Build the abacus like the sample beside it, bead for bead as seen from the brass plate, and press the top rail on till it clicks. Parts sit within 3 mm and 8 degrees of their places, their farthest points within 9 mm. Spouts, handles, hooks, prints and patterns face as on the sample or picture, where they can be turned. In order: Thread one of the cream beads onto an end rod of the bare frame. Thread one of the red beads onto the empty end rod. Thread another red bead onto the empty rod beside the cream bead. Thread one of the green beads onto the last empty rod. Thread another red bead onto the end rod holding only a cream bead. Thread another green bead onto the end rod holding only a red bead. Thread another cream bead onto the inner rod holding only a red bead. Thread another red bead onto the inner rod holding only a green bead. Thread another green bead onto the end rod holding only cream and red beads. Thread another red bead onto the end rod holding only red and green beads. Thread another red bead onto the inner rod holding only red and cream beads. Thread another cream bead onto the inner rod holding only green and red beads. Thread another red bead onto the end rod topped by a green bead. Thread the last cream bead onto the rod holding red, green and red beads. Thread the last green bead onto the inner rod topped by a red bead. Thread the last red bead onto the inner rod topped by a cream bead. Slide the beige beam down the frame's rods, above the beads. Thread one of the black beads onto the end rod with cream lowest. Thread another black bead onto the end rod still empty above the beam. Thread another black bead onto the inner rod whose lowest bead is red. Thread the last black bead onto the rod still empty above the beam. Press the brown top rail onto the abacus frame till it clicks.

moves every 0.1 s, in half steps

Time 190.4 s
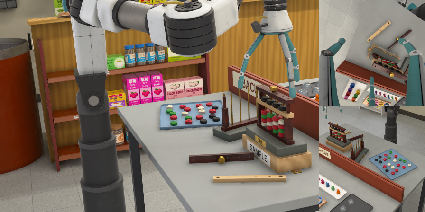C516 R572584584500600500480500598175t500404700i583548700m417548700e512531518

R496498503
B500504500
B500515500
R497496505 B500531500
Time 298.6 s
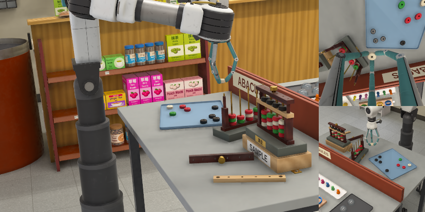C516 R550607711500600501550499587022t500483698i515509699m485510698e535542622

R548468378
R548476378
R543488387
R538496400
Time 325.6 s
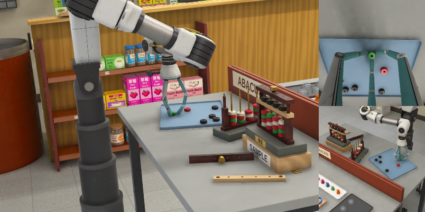C516 R502646748500600500550500587027t500480700i517510700m483509700e524569659

Rt500505500i495497500m505497500
Rt500501500i499499500m501499500
R498496500t500506498i492496497m507496497
R500482498t500511496i486492494m514492494e508486501
R505458493t500515495i482489493m518490493
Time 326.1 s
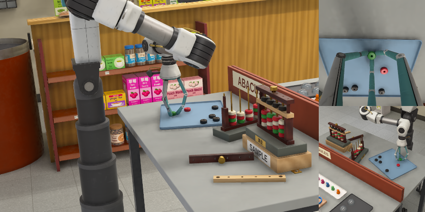C516 R502646747500600500550500587023t500482699i515509699m485509699e524569659

R518434485
R535416470498500500500i483489493
R553408454t500513496m516490494
R565408440
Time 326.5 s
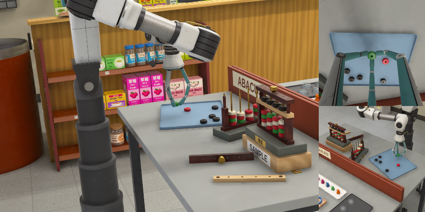C516 R507634743500600500550500587022t500482699i515509699m486509699e529562654

R574414432
R577420428
R581426427
R584432425
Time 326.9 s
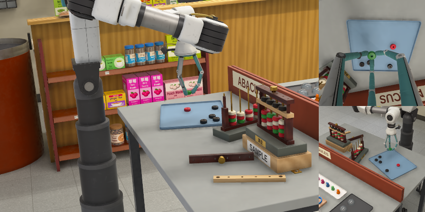C516 R520620731500600500550500587022t500482699i515509699m486508699e533554641

R586438422e513450412
R590442420e509448411
R590448420
R592454419
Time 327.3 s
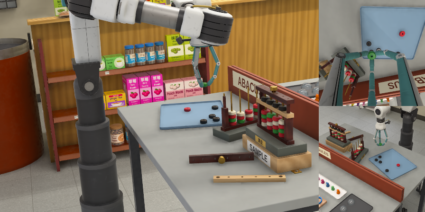C516 R535610717500600500550500587022t500482699i515509699m486508699e535545626

R593460417
R595466415
R595472413
R596480412
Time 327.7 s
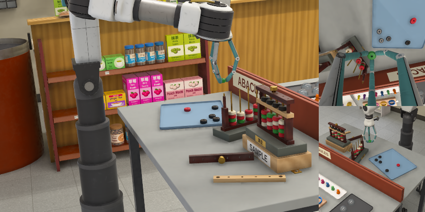C516 R551605703500600500550500587022t500482699i515509699m486508699e534540613

R589488418
R581498427
R565502442
R547504457
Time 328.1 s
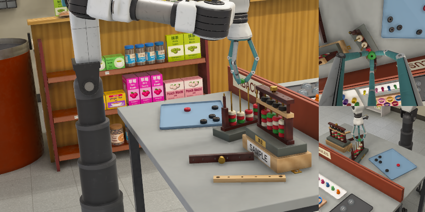C516 R565604690499600500550500587022t500482699i515509699m486508699e531538605

R528502475
R512500488
hold
R498498500500500498500i483488493
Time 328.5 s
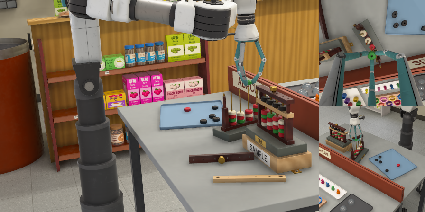C516 R569604686500600500550500587022t500482699i515509699m486508699e530538603

hold
hold
R498504502
R499510504
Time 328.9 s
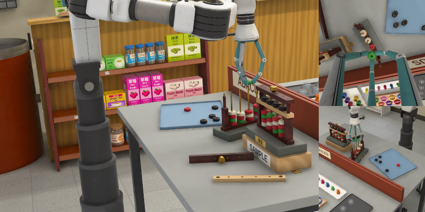C516 R569605686500600500550500587022t500482699i515509699m486508699e530538603

R499516504
R498522502
R498530500e497508496
R498540500
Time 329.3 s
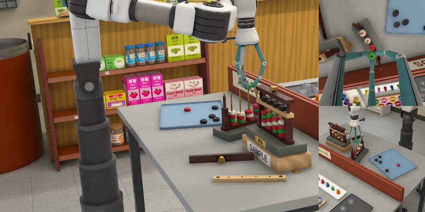C516 R569608686500600500550500587022t500482699i515509699m486508699e530540603

R498554502
R496568503
R496572503
R496566501
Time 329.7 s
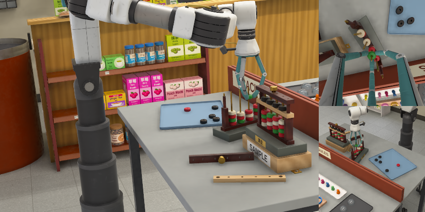C516 R569619686500600500550500587022t500482699i515509699m486508699e529544604

R496554501
R496538501
R498522502
hold
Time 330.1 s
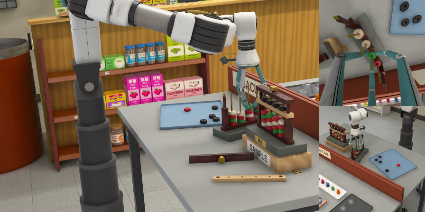C516 R569627686500600500550500587022t500482699i515509699m486508699e528548604

hold
hold
R496500501t500510497i487491495m512492496
Rt500503499i496497499m504497499
R496502501t500499500i501500500m499500500
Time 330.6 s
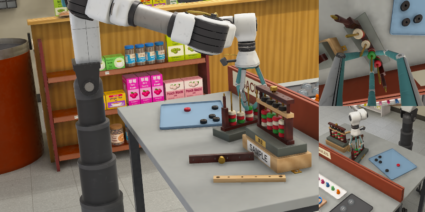C516 R569628686500600500550500587023t500482699i515509699m485509699e528548604

Rt500499500i501501500m499501500
R498494502t500499500i501501500m499501500
R498482502t500498500i502501500m498501500
R498452502t500494500i505503500m495503500
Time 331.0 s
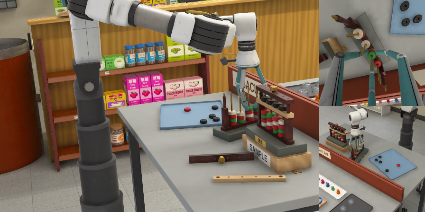C516 R569627686500600500550500587029t500479699i518511700m483510700e528548604

R498422502t500493500i507503500m493504500
R498392502m494503500e511448492
R495378505e513440496
R485386517
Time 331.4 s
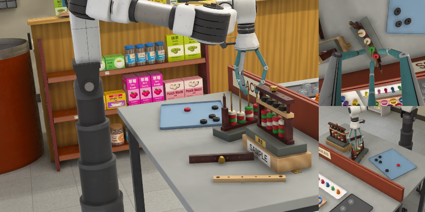C516 R569610686501600500550500587042t500472699i524513700m476514700e530541603

R472408537
R450444565
R433472593
R419500609
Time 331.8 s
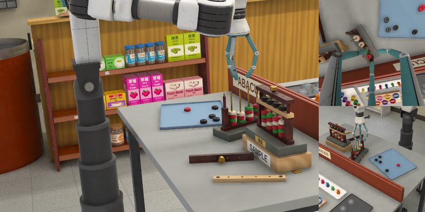C516 R562600697501600500550500587042t500472699i524514700m476514700e533536609

R414518614
R414532614
R416542612e509530590
R416550612e505530588
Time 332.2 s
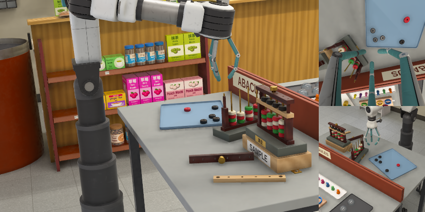C516 R548606716500600499550500587042t500472699i524514700m476514700e536541624

R417558610
R419564605
R422568603
R424574600
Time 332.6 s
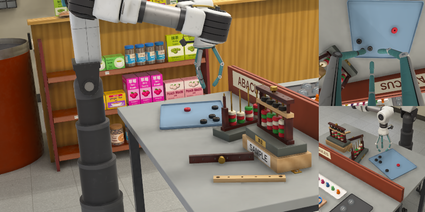C516 R535617734500600499550501587042t500472699i524514700m476514700e536547641

R426578598
R427584596
R431586591
R439586582
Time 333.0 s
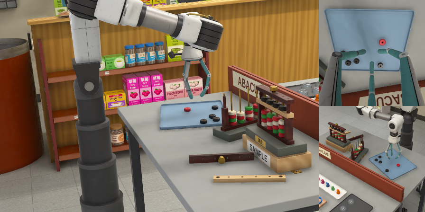C516 R525629748500600499550501587042t500472699i524514700m476514700e531556657

R447578570
R460562552
R474544535
R485524519
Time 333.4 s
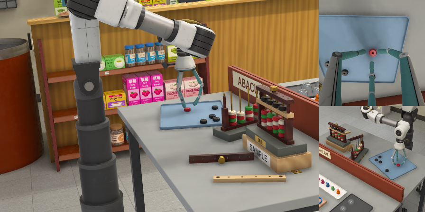C516 R518642758500600499550501587042t500472699i524514700m476514700e525562667

hold
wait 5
R498500500
hold
hold
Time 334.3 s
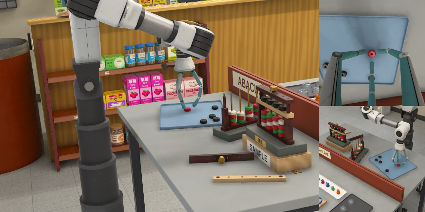C516 R517643759500600500550500587042t500472699i524514700m476514700e525563668

R498514498t500505500i495498500m505497500
R498528498e498506498
R498528498t500505500i495497500m505497500
Rt500504500i495497500m505497500
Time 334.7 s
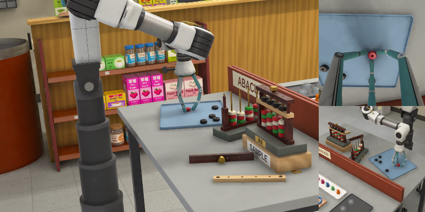C516 R517647758500600500550500587030t500478699i519511700m482511700e524564668

Rt500504500i495497500m505497500
Rt500504500i495497500m505497500
R498498500t500504500i494497499m501500499
R500492500t500502499i495497498m505498498
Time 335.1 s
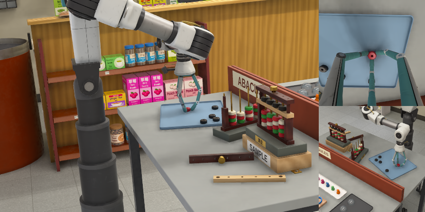C516 R517646759500600500550500587025t500482700i517510700m484509700e524564668

R503470493t500507498i488493496m512493496
R507442485t500512495i483490493m518489493
R518416464t500513496i481490493m518490493
R533402442t500513496
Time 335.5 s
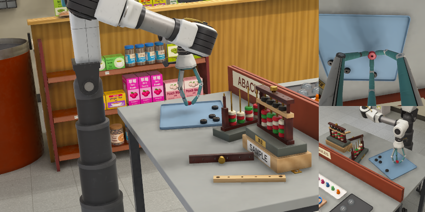C516 R519637755501600500550500587022t500483699i516509700m486508699e527561665

R543400421t500512496
R551404408m518490493
R556412401e535448399
R559418396
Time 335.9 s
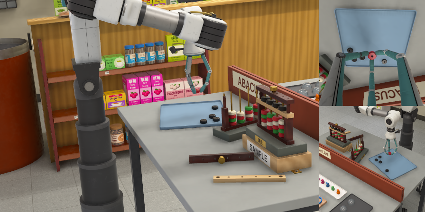C516 R528622739501600500550499587022t500483698i516509700m486508699e533553650

R561426392
R562434390
R564440388
R565446385
